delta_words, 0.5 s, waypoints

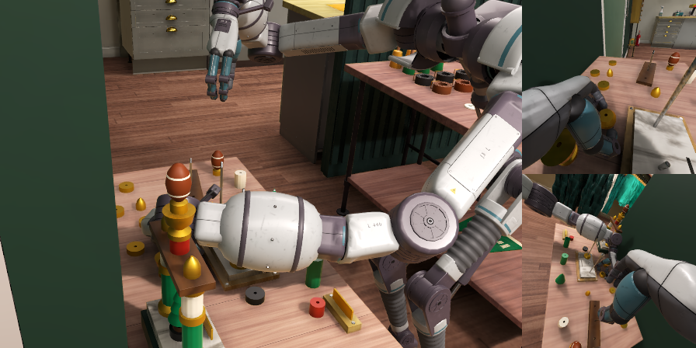R -66 407 1208, -1 100 -1, -19 -1 -98, 60, tips 22 18 153, 30 99 155, 6 98 154. L -141 694 948, 29 87 41, 81 0 -58, 33, tips 24 -21 137, 24 -95 139, 9 -54 92. Base. Camera 698, 3 47 88, 100 -6 0

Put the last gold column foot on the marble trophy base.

R left 1 down 1 tipaway 0 open 1t500500500i500501500m500500500 L down 5 tipaway 0 close 9t499494496i501508496m500500500 B500500500
